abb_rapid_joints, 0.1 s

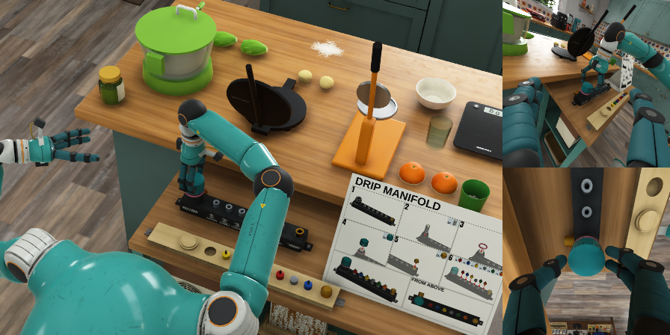R joints 136 29 -82 69 -73 92 67, 536 72 916, 1 0 -100, -100 -6 -1, 56, tips 0 -37 146, 12 36 146, -12 36 147. L joints 33 49 59 133 -72 80 -81, 407 301 1054, 65 -75 -14, -68 -65 33, 126, tips 0 75 145, 12 -74 147, -12 -74 147. Torso joints 334. Base. Camera -696 -577 2365, 66 26 -71, 40 -92 3
T_ROB_R: MoveAbsJ [136.4,29.0,-82.5,69.4,-73.0,91.6,66.6], vmax, fine, tool0;
T_ROB_R: g_MoveTo 56.3;
T_ROB_R: Set_thumb [0.0,-37.5,145.7];
T_ROB_R: Set_index [11.5,35.7,146.3];
T_ROB_R: Set_middle [-11.5,36.2,146.6];
T_ROB_L: MoveAbsJ [33.5,48.6,59.0,133.2,-71.6,80.1,-81.1], vmax, fine, tool0;
T_ROB_L: g_MoveTo 126.1;
T_ROB_L: Set_thumb [0.0,75.1,145.4];
T_ROB_L: Set_index [11.5,-74.1,146.5];
T_ROB_L: Set_middle [-11.5,-74.1,146.5];
Set_torso [333.9];
Set_base [0.0,0.0,0.0];

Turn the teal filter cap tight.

T_ROB_R: MoveAbsJ [135.1,28.6,-80.1,69.2,-74.9,93.0,39.4], vmax, fine, tool0;
T_ROB_R: g_MoveTo 56.8;
T_ROB_R: Set_thumb [0.0,-37.2,145.7];
T_ROB_R: Set_index [11.5,35.4,146.4];
T_ROB_R: Set_middle [-11.5,36.2,146.7];
Set_base [0.1,0.0,0.0];
